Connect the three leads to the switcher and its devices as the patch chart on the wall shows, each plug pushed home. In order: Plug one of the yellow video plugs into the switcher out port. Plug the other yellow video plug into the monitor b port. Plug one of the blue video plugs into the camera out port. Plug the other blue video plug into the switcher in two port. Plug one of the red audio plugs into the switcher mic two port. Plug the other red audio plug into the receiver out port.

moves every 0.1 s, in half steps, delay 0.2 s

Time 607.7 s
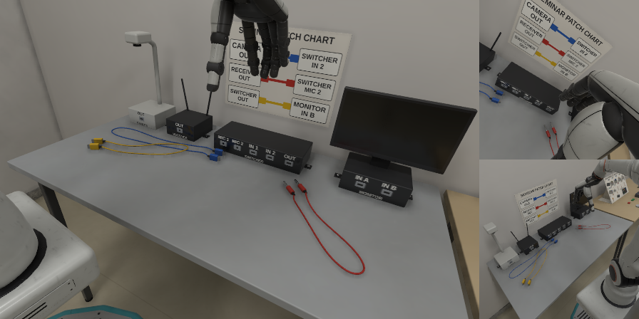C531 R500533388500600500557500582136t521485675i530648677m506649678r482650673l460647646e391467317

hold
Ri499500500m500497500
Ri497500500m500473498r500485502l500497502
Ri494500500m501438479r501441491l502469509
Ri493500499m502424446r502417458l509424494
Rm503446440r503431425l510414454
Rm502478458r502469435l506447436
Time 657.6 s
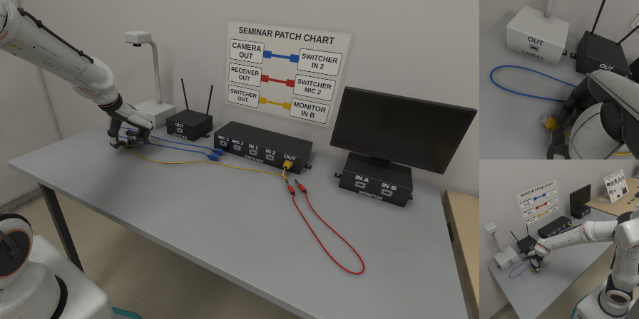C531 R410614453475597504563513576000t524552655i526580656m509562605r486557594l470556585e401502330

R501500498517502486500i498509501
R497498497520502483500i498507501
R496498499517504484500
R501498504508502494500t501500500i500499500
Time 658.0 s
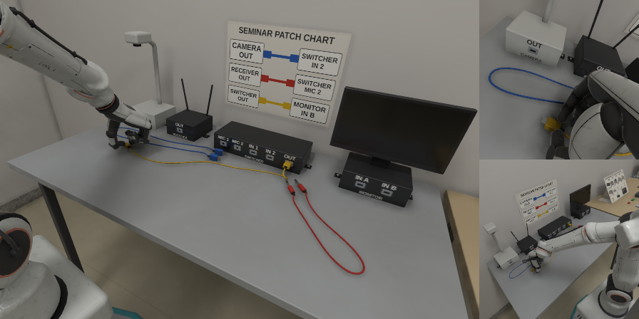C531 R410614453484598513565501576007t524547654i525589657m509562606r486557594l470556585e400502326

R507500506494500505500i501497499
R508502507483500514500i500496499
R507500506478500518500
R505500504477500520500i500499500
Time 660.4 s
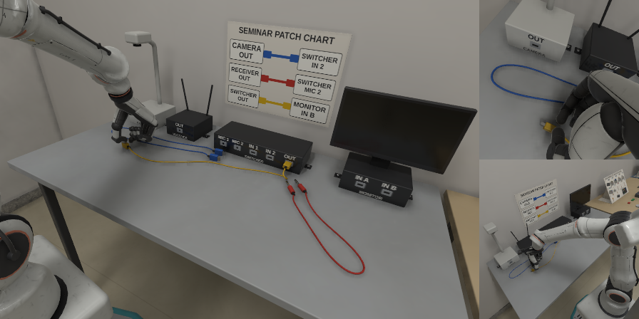C531 R410612454463592487558534574000t524551654i526580656m509561605r486557593l470556584e403504339

R496504493t500501500i500500501m500501500r500500501l500500501
R493502489503500497500i500501500r500500501l500500501
R491502487509500492500
R489506482516500488500t500498502
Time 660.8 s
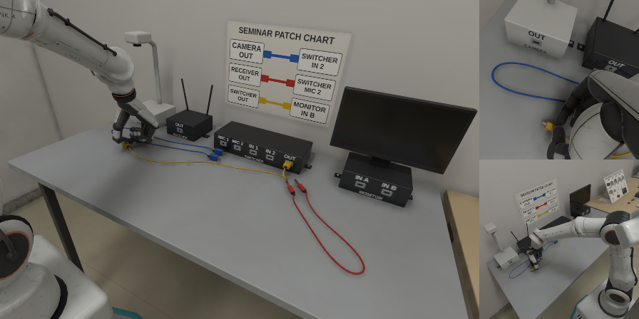C531 R409613453463592488559533574000t525554653i526580657m509562604r486557594l470556584e403503338

R487508480519500485500
R485510479517500484500
R488508484
R496502493496500505500t500503499i500499500m500500499r500500499l501500499
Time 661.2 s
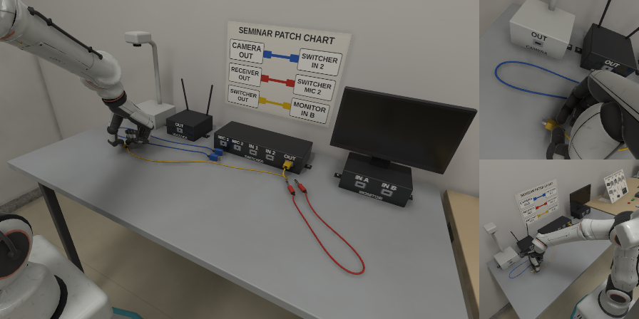C531 R407614450473596499561518577000t525551655i526581656m509562605r486557594l470556585e401502329

R500500500486500512500t500505497i500497499m500500495r500500496l501500496
Rt499501499i499500501m500500501r499500500l501500500
Ri499502502r500500501
Rt500498501m500500503l500500502
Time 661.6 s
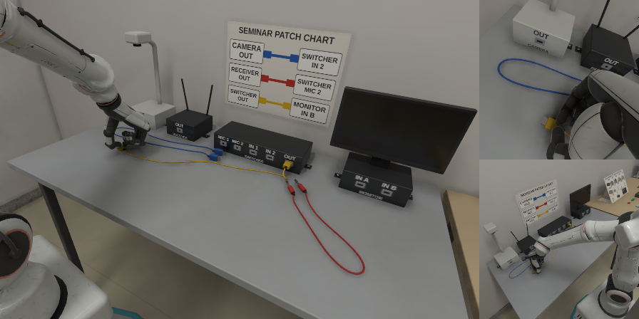C531 R407614449469595495560524576000t525555654i526578655m509562602r486557591l470556582e401502331

Rr500500501l500500501
R501502498i499502502
Ri499503502
hold
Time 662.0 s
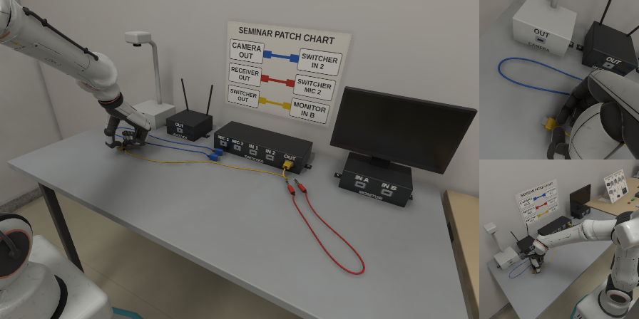C531 R407614449469595495560524576000t524553654i526580656m509562605r486557594l470556585e401502331

R501502498t500504500i500497501
R502504499t500505500i500496501
R502502501505498497500i501496500
R501500498517498486500t500504500i500497500
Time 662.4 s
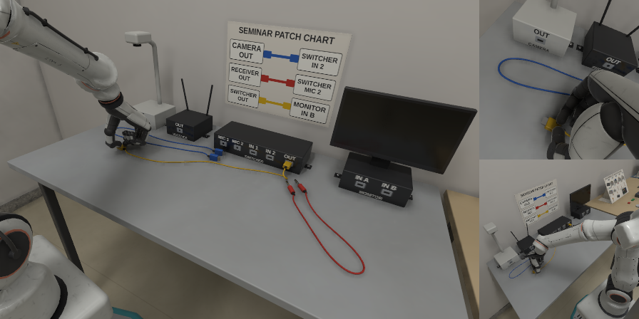C531 R407614449469595495560524576000t525555654i526578656m509562605r486557594l470556585e401502331

R499498496525498478500t500501499i500498499r500500499l500500499
R499498498527498481500t501504498i501496498m500500496r500500496l500500496
R499500502519498487500t501507496i502493496l501501496
R500500500510498495500i501493497m500500495r500500496l501501496
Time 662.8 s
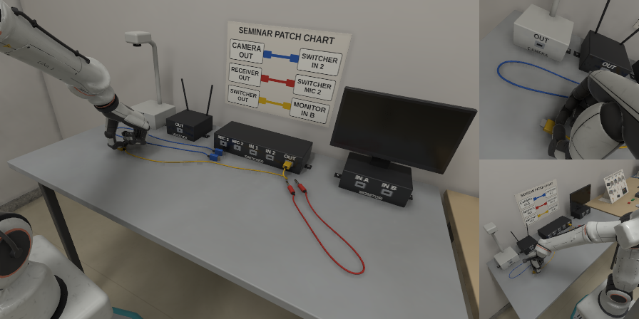C531 R408614450480598509561505579000t525558654i527576656m509562604r486557592l469556583e400502324

Rm500500495r500500496l501501496
Rr500500496
Rm500500496r500501496l501501497
Rt501506497m500500496r500501496l500501497
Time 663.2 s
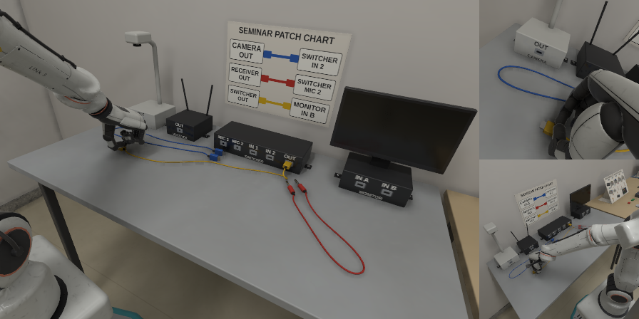C531 R408614451483598513560500580000t524558654i527575656m509562598r486557588l470557578e400502323

Rm500500496r500501496l500501497
R500498500t501504498i501496498
R502498501t500499499i500501499m500500502r500500502l501499502
R503500503t500492500i499509500m499501506r500497505l500500505
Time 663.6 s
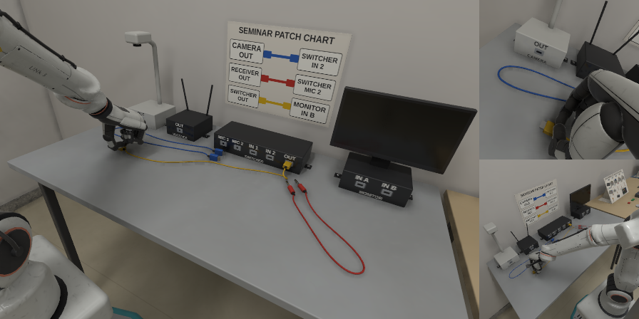C531 R408614451483598513560500580000t525558654i527575656m510562593r486558582l470558575e400502323

R503500503t500488501i499512501m499500506r500499509l500499505
R503500503498502501500i499510501m500500503
R508500502487502509500m500500503r499501505l500499502
R507502504476500518500m500500503l500500502
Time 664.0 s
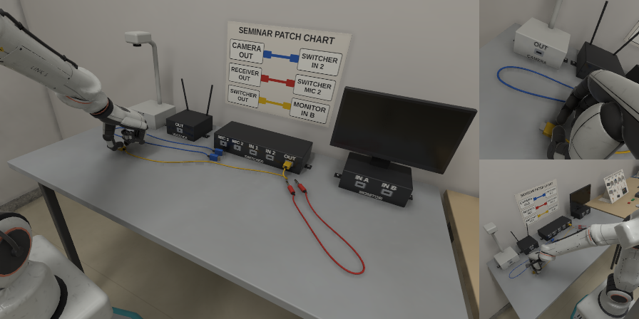C531 R408614451483598513560501580003t525549654i526585656m509562599r486556590l469557580e400502324

R507504506468500524500m500500503r500501502l500500502
R503504505470498524500m500500503l500500502
R500500500483498516500m500500503
R501498498m500500503l501499502
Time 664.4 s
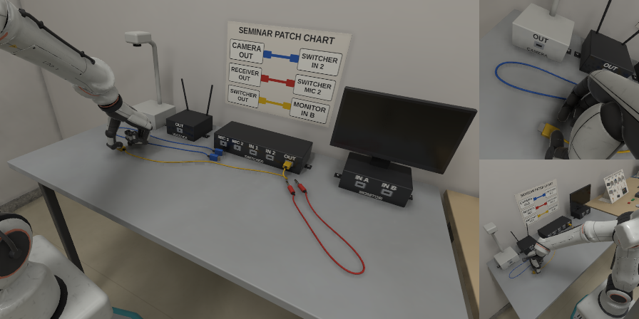C531 R408615452468594492558526577008t525546654i525588657m509562602r486557594l469557582e402503335

Rt500501500
hold
Rt499501500
R499498496t499501500
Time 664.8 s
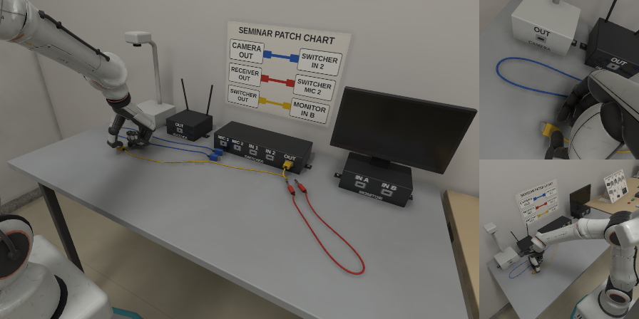C531 R408615451466593490558529576007t525546655i525588657m509562605r486557594l470556584e402503336

R495498494
R496498493
R498500493
R499500496
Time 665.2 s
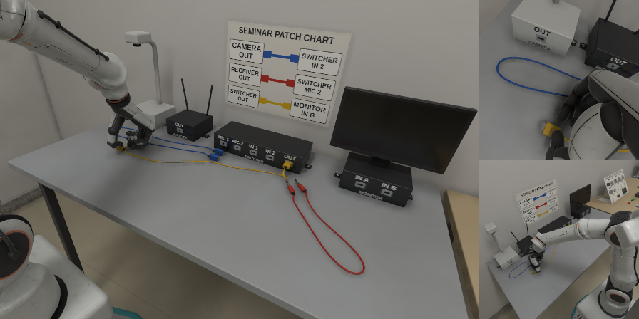C531 R407615451466593490558529576006t524547655i525588657m509562605r486557594l470556584e402503335

hold
Rt501501500
Rt501501501
hold
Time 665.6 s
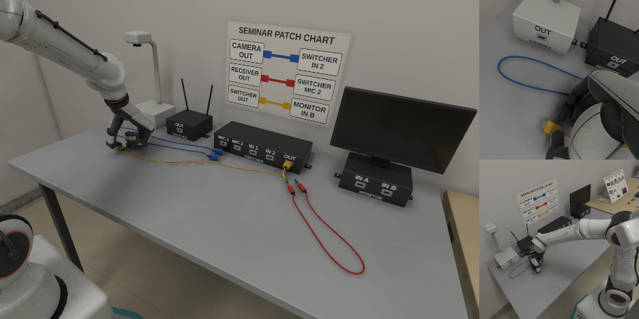C531 R407615450466593490558529576006t524547654i525588657m509562605r486557594l470556584e402503335

hold
Rt500499500
hold
hold
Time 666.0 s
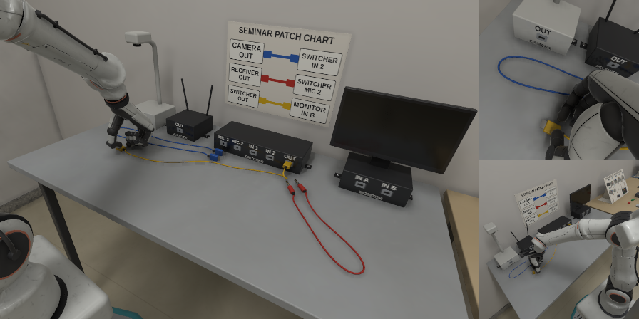C531 R407615450466593490558529576005t524548655i525588657m509562605r486557594l470556584e402503335

R497498495t500501500i500499500
R496498493t500501499r500500499
R496498493502500499500t500503499i500498499m500500496r500500496l500500497
R496498493508500494500t500503499i500498499m500499495l501500496
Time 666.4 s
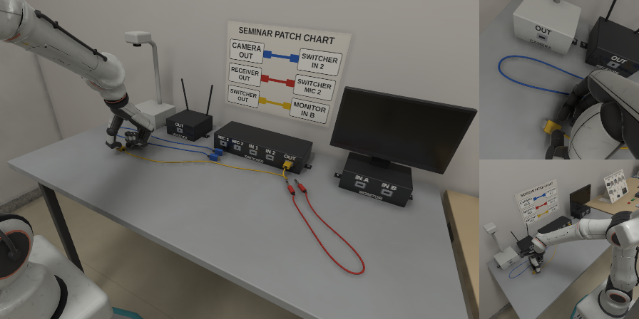C531 R407615450466593490558529576005t524548655i526587657m509562605r486557594l470556584e402503334

R497500491517500486500i500498499m500500495r500500496l501501496
R497502491522502482500m500500495r500500496l501501496
R495502494516500488500m500500496r499500496
Rt500501500i500498499m500500496r499501496l500501497
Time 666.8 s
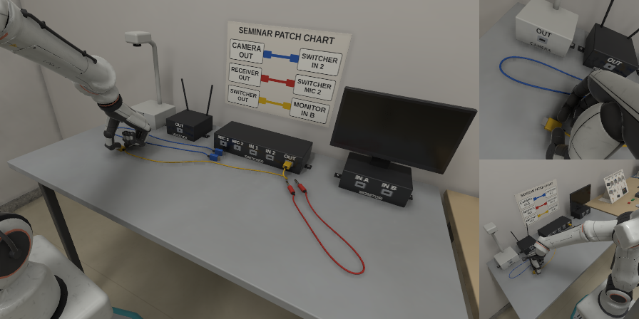C531 R407615449474597500560516579001t525551653i525586656m509562599r486557588l470557579e401502328

Rm500500496r500501496l500501497
Rm500501496r500501497l500501497
Ri500497499r500501497
R504500499492502506500m500501498r499502498
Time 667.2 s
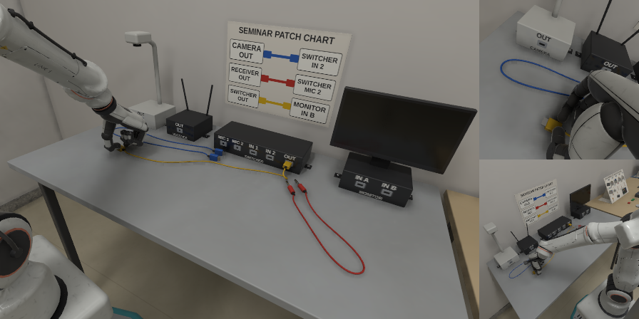C531 R406615449476597503560512579000t525552653i525586656m509562593r486558583l470558575e401502326

R506498502486500511500
R503496503489500509500t500501500i500498499
Ri500498500
hold
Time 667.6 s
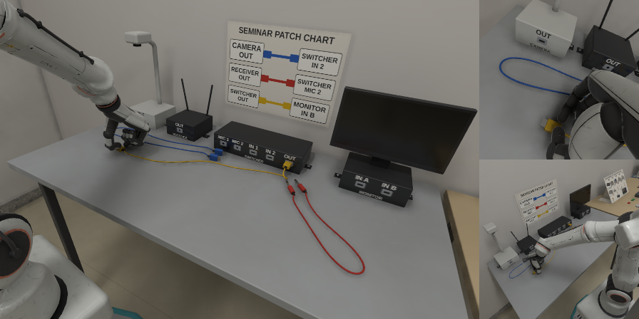C531 R407615449471596497559521578000t525552653i526583655m509563592r486560582l469558574e401502330

Rt500501500
Ri500499500
R499498498t500500501m500500503r500500502l501499502
R497500495t500497501i500502500m500497506r500500505l500500504
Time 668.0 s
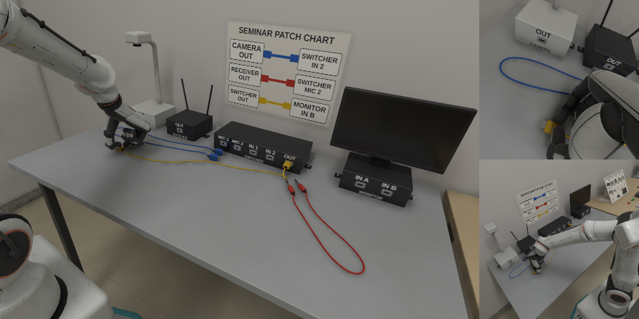C531 R406615449471596497559521578000t525553653i526582655m509563592r485560582l469558574e401502330

R498500493505500497500t499495501i499504501m500500508r501496507l501496506
R498500493511500493500t499495501m500500506r500498509l501498508
R498506493514500489500t500495501m500500504
R497512495516500488500m500500503r500500503
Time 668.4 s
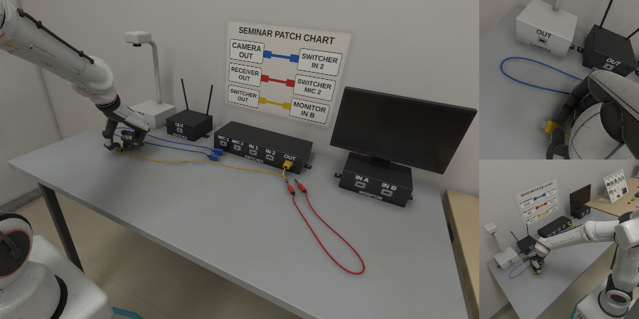C531 R406615449473596500560516578003t524550654i525586656m509562599r486556590l470555581e401502327

Rt500497502m500500503r500500502
R499510498503500497500m500500503r500500501
R499510498t499496504m499500503
Rt499496504
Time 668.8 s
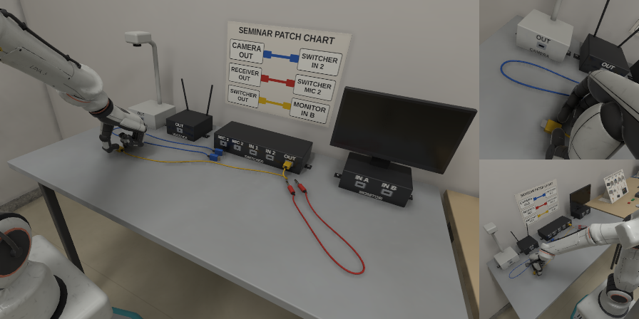C531 R406615449479597508560507579004t525549652i525586657m509561603r486557594l470556584e400502324

Rt499496505m500501502
R501510498498500501500t500498504i500498500
R504506499489498507500t500498502i500498499m500501500r500500499
R504504501481496513500t501500501i501496499m500500496r500500496l500501497
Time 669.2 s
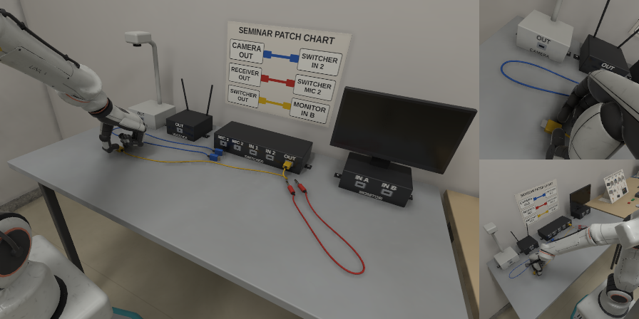C531 R406615449479597507560507579003t524550653i525586657m509562605r486557594l470556584e400502324

R503500503478494517500t500501500m500499495r500500496l501500496
R500498500483496514500m500500495r500500496l501501496
R499498498491498508500t500502500i500498499m500500495r500500496l501501496
Rt500502500m500500496r500500496
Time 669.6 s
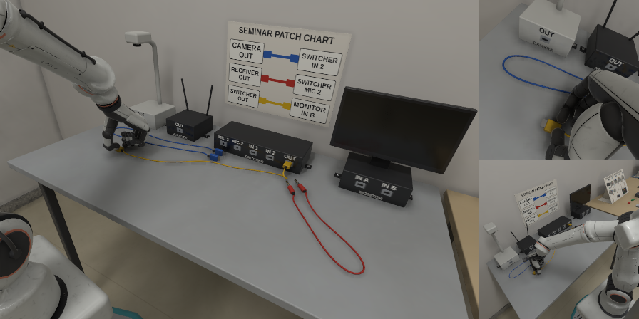C531 R406615448469595493556524579001t525550653i526583656m509561600r486557590l470556581e401502331

Ri500499500m500500496r500501496l500501497
Rt500500501m500501497l500501497
Ri500501501m500501499r499502499l500500499
R501498498500498500500m500500501l501500501
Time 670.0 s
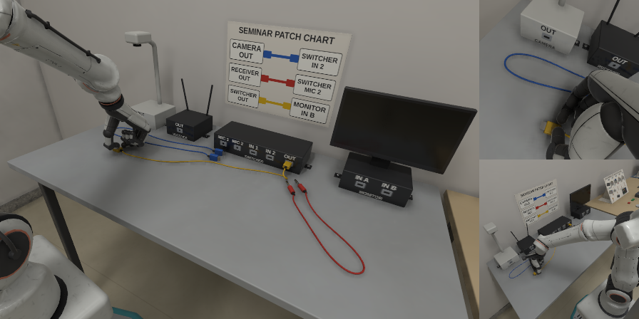C531 R405615448468594492556525579000t525552653i526581656m509562595r486558585l470558576e401502331

R499500498500492500500t500499500i500502500m500500503r500500502l501499502
R497500495500488500500t499497501i499503501m500501505r500500503l500499502
R496498493t499496501m500501506l501497505
R497498491505498497500i499502500m499501505r500500503
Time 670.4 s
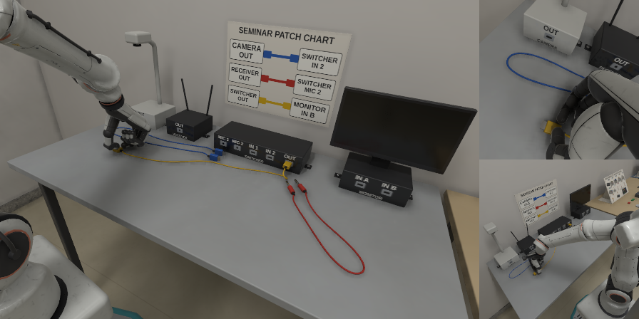C531 R405615448469595490552525582001t525551654i526584656m509562598r486558587l470557578e401502331

R497498491515500492500r500500503l501498504
R498500491520500487500t500498501m500500503r500500503l500500502
R496506493523500486500r500500503l500501502
R497510495518500489500r500500503
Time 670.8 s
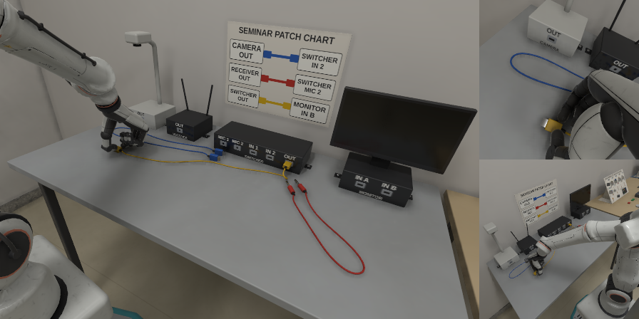C531 R405615447474597498552516584006t524547655i525586656m509563603r486558590l470554583e401502325

R497510497510500495500m500499502r500499502l500501501
Rt500501499
Rt500502499i500499500
hold
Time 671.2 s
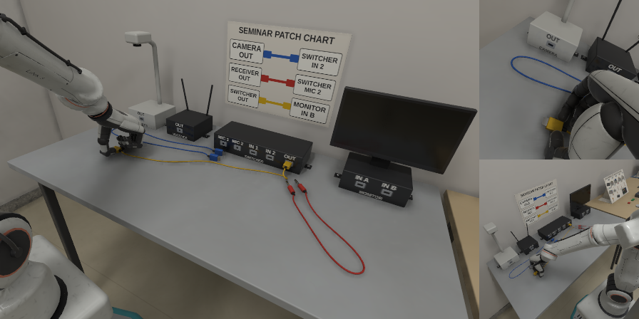C531 R404616447479598507552505585007t524546655i525586656m509562605r486557593l470556584e400502322

R502500499502498499500
R501506498506494495500t501503498i501496498m500500497r500500497l501500498
R499508498507490496500m500499495r500500496l501501496
R499506498t500503499r500500496
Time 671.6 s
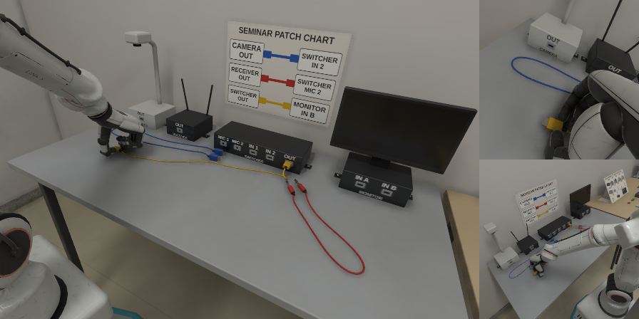C531 R405617447481598508551503586006t524547654i525586657m509562605r486557593l470556584e400502322

R501502498502498499500m500500495r500500496l501501496
R501502498m500500495r500500496l500501497
Rr500501496l500501497
Rm500500496r500501496l500501497
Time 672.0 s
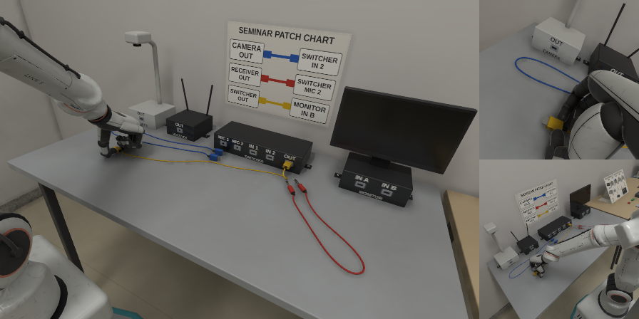C531 R404617447482598510548500588005t525548653i525586656m509561597r486557586l470557578e400502321

hold
Rt500502500m500501497r499501497l500501497
Rt500504500i501494498m500502498r499502498
R502500499t500507498i501491496m500502498
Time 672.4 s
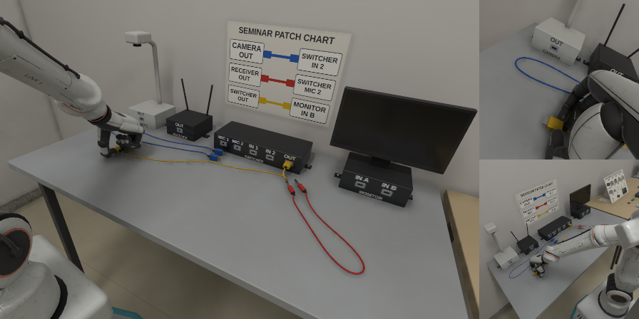C531 R404617447482598510548500588005t525548654i525586656m509562594r486558583l469558575e400502321

Rm500501497r500502498l500500499
Rt501508498l500500499
R501496498r500501498
R501486498m500501499l501501499
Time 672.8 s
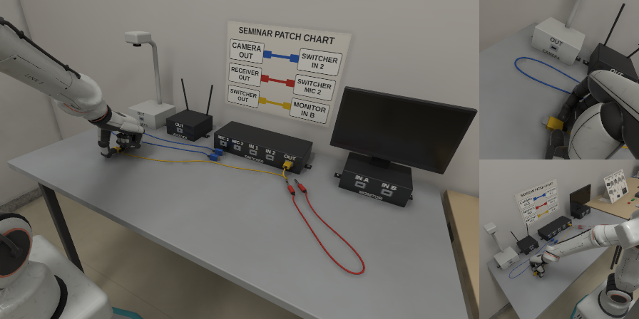C531 R405617447482598510548500588005t525548654i525585656m509563590r486560581l469559573e400502321

R510470503502502501500
R530452513506510500500
R557442506506518500500
R586446484506524500500
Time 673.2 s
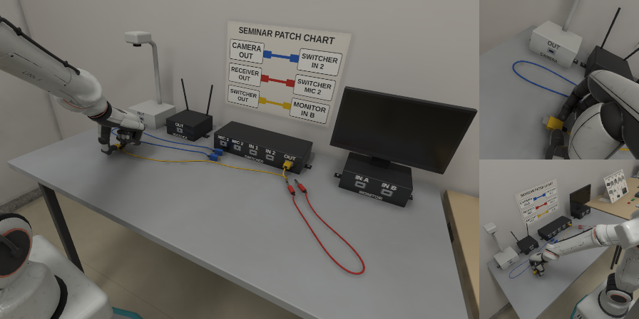C531 R407612448482598513551498586005t525548654i525586656m509564589r486561580l469560573e400502318

R606458461504528499500
R610468445502530499500
R611474437502532499500
R610480433501534496500
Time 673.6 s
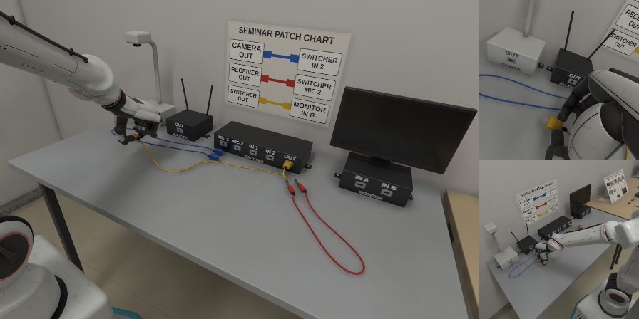C531 R428602442484597520567496574005t525548654i525586656m509564589r486561580l469560573e397502309

R607486430499534496500
R605488429499532498500
R606488425499534498500
R606490423499534498500
